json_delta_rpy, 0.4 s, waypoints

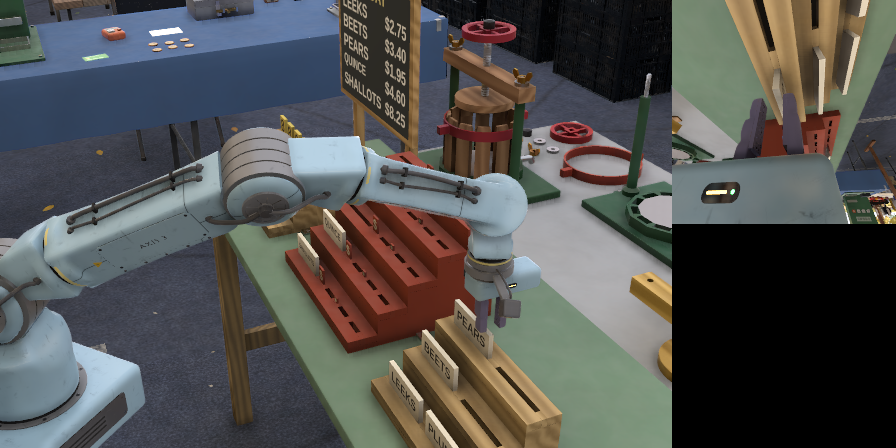R 424 -566 171, -1 0 -100, -76 65 0, 20. Base. Camera -555 -861 893, 77 42 -48, 47 -88 -3

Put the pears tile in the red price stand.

{"arm": {"position": {"x": 2.7, "y": -2.4, "z": -21.8}, "rotation": {"roll": -0.1, "pitch": 0.0, "yaw": -0.5}}, "base": {"forward": -0.1, "left": -0.1, "turn_left": 0.0}}
